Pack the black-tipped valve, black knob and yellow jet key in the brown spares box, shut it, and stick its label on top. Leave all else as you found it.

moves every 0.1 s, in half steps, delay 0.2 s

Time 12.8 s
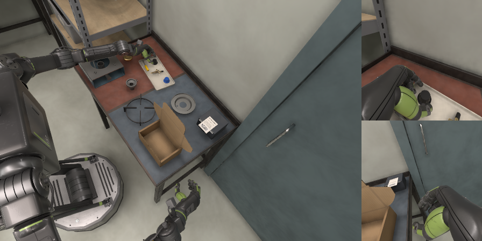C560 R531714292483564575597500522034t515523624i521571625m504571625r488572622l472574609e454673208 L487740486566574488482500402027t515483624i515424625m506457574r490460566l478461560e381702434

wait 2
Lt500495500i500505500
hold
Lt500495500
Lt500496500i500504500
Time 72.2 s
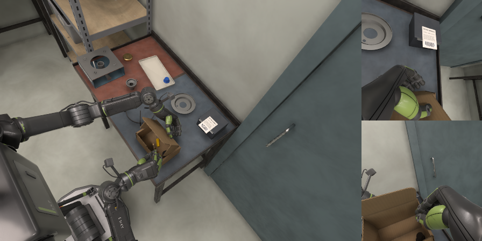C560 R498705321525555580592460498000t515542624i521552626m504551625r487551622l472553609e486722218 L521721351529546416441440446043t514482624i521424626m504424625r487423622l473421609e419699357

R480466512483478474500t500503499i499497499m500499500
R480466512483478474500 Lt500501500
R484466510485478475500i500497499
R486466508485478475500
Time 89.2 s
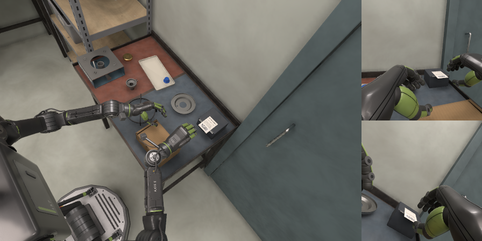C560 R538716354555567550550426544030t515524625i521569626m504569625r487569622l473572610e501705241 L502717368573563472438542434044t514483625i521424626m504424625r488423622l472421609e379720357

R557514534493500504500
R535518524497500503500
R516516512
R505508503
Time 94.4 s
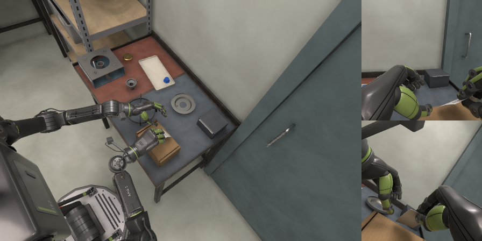C560 R503712346557564551548423543000t515541624i520551625m504553625r488546621l472549609e493715241 L502717369573563472438542434044t514483625i521424626m504424625r488423622l472421609e379720357

R486528487 L518500474
R486526487500502500500 L529500461
R486526487 L534502456500502500500
R487524489m501495497 L529506461
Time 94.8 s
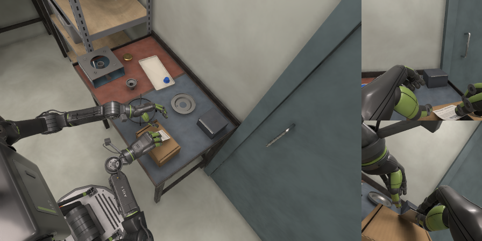C560 R500718344560564548550423540000t515541624i520551625m504553625r488546621l472549609e489717241 L504717366573563472438542434044t514483625i521424626m504424625r488423622l472421609e382721355

R489520490 L517510473
L507518481
L501520489
R499498498 L500520492
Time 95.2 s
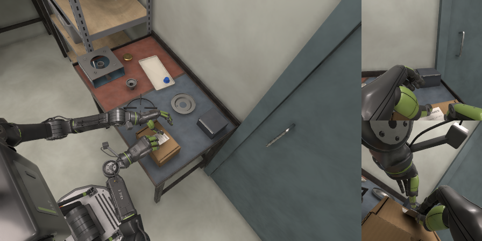C560 R497723342560564548550423540000t515541624i520551625m504553624r488546621l472549609e487720239 L510719358572563471437542434044t514483625i521424626m504424625r488423622l472421609e388724350

Rt501507498i500493498m500497499 L500518494
R499496498t500502499i500497499m500499499 L499510496
R500492500t500499500i500501500m500501500r500501500l500501500 Lt499501500
R502490501t500497500i500503500m500504500r500504500l500504500
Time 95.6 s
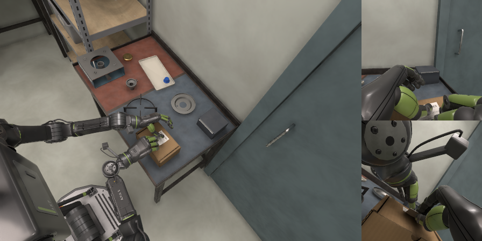C560 R497724342560564548550423540000t515540624i520551626m505553624r488546621l472549609e487720239 L511723356573562471438542434043t515482625i521424626m504424625r488423622l472421609e387725347

R502492499t500496499i500507500m500506500r500506500l500505500 L501504498t498503500
Rt500493500i500514501m500507501r500515501l499511501 Lt497504500
R499496498t500493500i500512499r500511500l500508500
Rt500494500i500507500m500503501r500508500l501507500 Lt496505500
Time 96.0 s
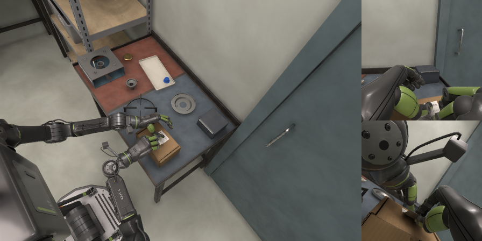C560 R497723342560564548550423540002t515536624i520551626m505556624r488550621l472553609e487720239 L511723356573562471438542434041t517480624i521424626m504424625r488423622l472421609e387725347

Rr500503500l501505500
Rt501498500i501499500 Lt495506501
Rm499501500
R497498497t501500500 L499506498
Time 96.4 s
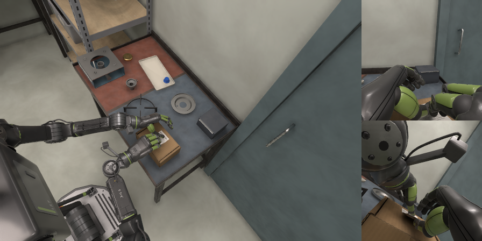C560 R498723342560564548550423540018t515529624i520563626m505561625r488562621l472562609e487719239 L511723356573562471438542434042t517481624i521424626m504424625r488423622l472421609e387725347

R495498495t501501500 L499510498t495507500
R494500493t500502500
R492500494t500502500 Lt494507500
R495498489499494502500t500502500
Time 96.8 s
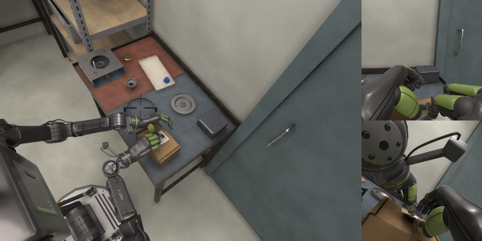C560 R497723342560564548550423540018t515528624i521562625m504562625r488562621l472564609e487720239 L511723356573562471438542434042t516481625i521424626m504424625r488423622l472421609e387725347

R493496483499486502500
R493492475499482502500t500502499e529484463 Lt492507500
R496494470497482503500
R515494465497488503500 Lt491506500
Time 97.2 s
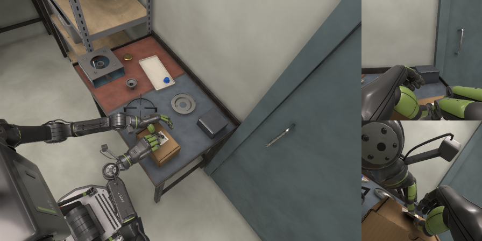C560 R496723340557565550549424543016t515530625i521562625m504562625r488562621l472564609e489719236 L511723356573562471438542434043t517482624i521424626m504424625r488423622l472421609e387725347

R535498460t500501500
R542504464 Lt490506500
R540506471 Lt490506499
R530512481 Lt490506499
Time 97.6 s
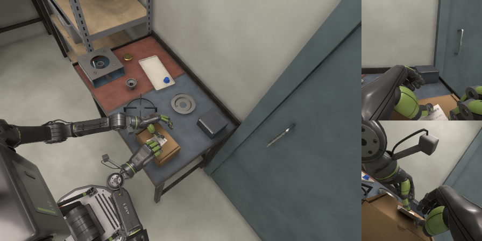C560 R499722333551567554546426549015t515532624i521562625m504562625r488562621l472564609e495715225 L511723356573562471438542434044t517483625i521424626m504424625r488423622l472421609e387725347

R519520495t499499500e507492486 Lt490506499
R509516502500500500500 Lt490506499
R502504501
Lt490505500
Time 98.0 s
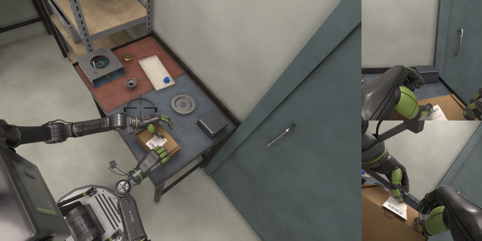C560 R506725329551567554546426548015t515532624i521562625m504562625r488562621l472564609e497713219 L511723356573562471438542434044t516483624i521424626m504424625r488423622l472421609e387725347

Rt500499501 Lt489505500
Rt500498501
hold
R500502500 L499510496
R500508500 L501508479
R499510498t500497501 L497506474t490506499
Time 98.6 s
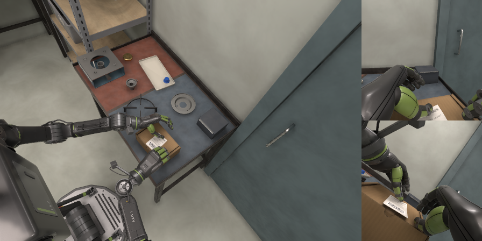C560 R506726329551567554546426548014t515533624i521562625m504562625r488562621l472564609e497713219 L511723356573562471438542434044t515483624i521424626m504424625r488423622l472421609e387725347

L486508493t494509500
R500506500t500494502 L472508518t496511500
Rt499492502 L461508531t497512500
Rt499491502 L456508522
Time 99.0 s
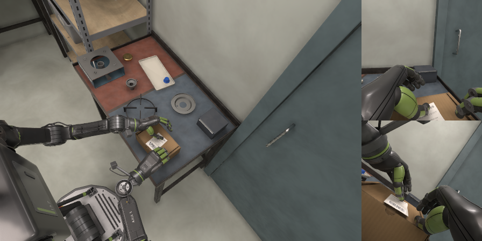C560 R506726328551567554546425548010t516536623i521562625m504562625r488562621l472564609e496713218 L509723353573562471438542434041t511480624i521424626m504424625r488423622l472421609e387726345

Rt498490502 L457508495t496509500e456504506
Rt499489502 L472508472e472510489
Rt499488502 L500508463e501514475
L524508460t497510501
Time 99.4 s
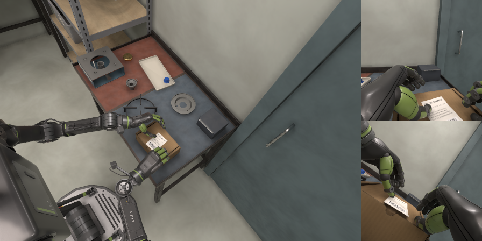C560 R506726329551567554546425548011t515536624i521562625m504562625r488562621l472564609e496713218 L501723355573562471438542434043t513482624i521424626m504424625r488423622l472421609e379726348

Rt499487502 L537508459
L526508460t499509501
Rt500486502 L497510459
Rt501486503 L472510466t499508500
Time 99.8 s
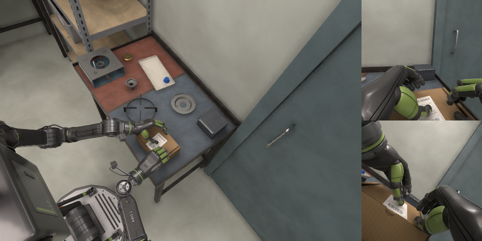C560 R506726329551566554546425548012t515535623i521562625m504562625r488562621l472564609e497713218 L506723347573562471438542434045t513484625i521424626m504424625r488423622l472421609e382729342

Rt501486503 L461508494t498508500
Rt501485503 L458506520
L457506532t496506499
Rt501484503 L463500533t495514499i500492500m500492500r500492500l501493501
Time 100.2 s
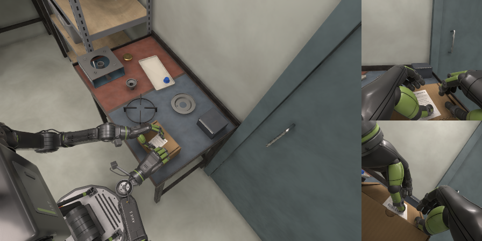C560 R507726328551566554546425548012t515534624i521562625m504562625r488562621l472564609e497713218 L500723343573562471438542434046t517485625i521424626m504424625r488423622l472421609e379731338

L474486526t494514498
R498504501 L479472522t494512499
R498492499t502483502 L470456529t496506499l500498500
R495474495t502473501i500510500m500510500r500510500l500509500 L463446539t501495501
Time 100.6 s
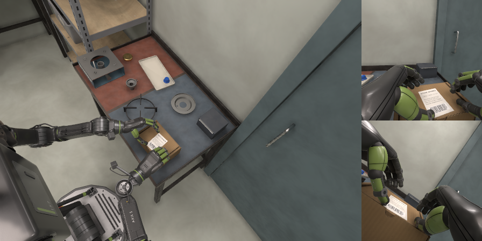C560 R507726328552566554546425548013t514534624i521562625m504562625r488562621l472564609e497713218 L494722349572563471438542434065t513497624i521417626m504417625r488416622l473414610e372729343

R491454484t502468498i500515500m500513500l500512500 L459446540t503492501
R490442472t501474497m500513500r500510500l500512500e519478485 L462452535t503492501
R491440465t499497499r500508500l500508500 L471464524
R491450467t498512500l500504500 L483476515t501498500
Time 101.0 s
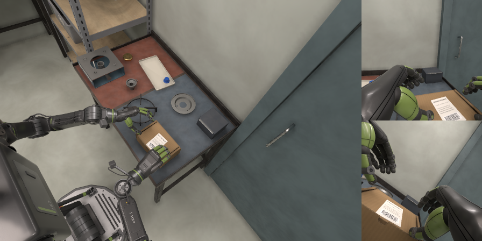C560 R506721327551567554546426549045t517510626i521570625m504570625r488570621l472572609e498712218 L487713357572563471438542434064t513495624i521416626m504416625r488415622l473413610e367724352

R493462475t499516501
R496476485t499510500
R498488492t500505500
hold
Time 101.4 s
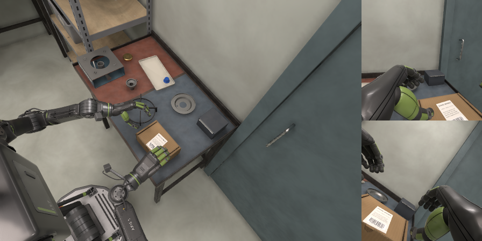C560 R504709321551567554546426549048t515514624i521577625m504577625r488577621l472579609e501708214 L483707361572563471438542434060t515491625i521416626m504416625r488415622l473413610e363720357

hold
hold
hold
hold
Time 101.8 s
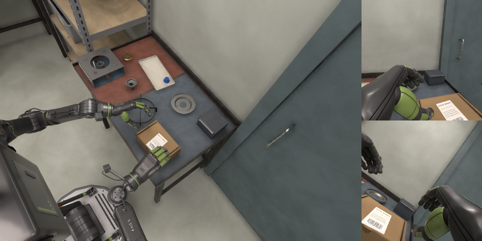C560 R504709320551567554546426548045t515516624i521577625m504577625r488577621l472579609e501707214 L483707361573563471438542434060t515491625i521416626m504416625r488415622l473413610e363721357

hold
hold
hold
hold
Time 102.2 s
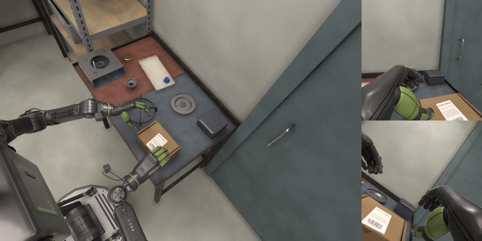C560 R504709320551567554546426548045t515517624i521577625m504577625r488577621l472579609e501707214 L483707361573563471438542434060t515491625i521416626m504416625r488415622l473413610e363721357

done
